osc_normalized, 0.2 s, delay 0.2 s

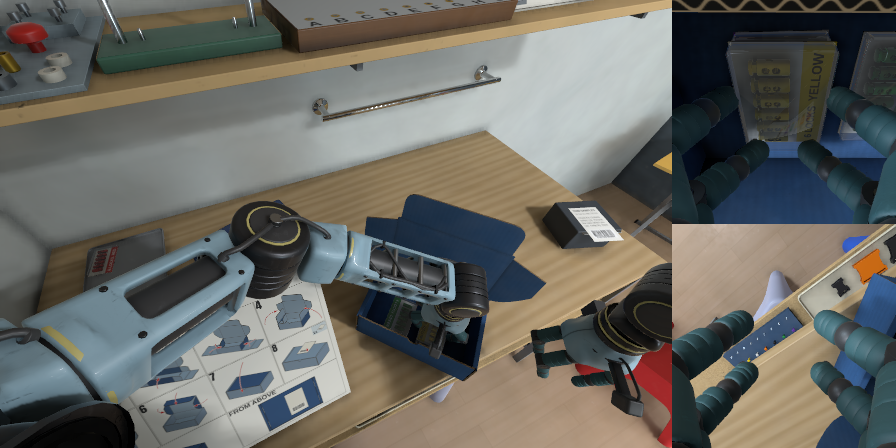R 360 -303 975, 0 0 -100, 1 100 0, 35, tips 19 -25 131, 19 25 131, -19 26 131, -19 -25 131. L 439 -131 867, 20 -5 -98, 23 97 0, 50, tips 19 32 131, 19 -34 131, -19 -17 129, -19 17 128. Base. Camera 130 16 1496, 64 16 -75, 24 -97 0

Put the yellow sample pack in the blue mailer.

[0.000, 0.000, 0.000, 0.000, 0.000, 0.000, 0.39, 0.000, 0.000, 0.000, 0.000, 0.000, 0.000, 0.000, 0.000, 0.000, 0.000, 0.000, 0.000, -0.004, 0.009, -0.004, 0.000, 0.000, 0.000, 0.38, 0.000, 0.000, 0.000, 0.000, 0.000, 0.000, 0.000, 0.000, 0.000, 0.000, 0.000, 0.000, 0.000, 0.000, 0.000]
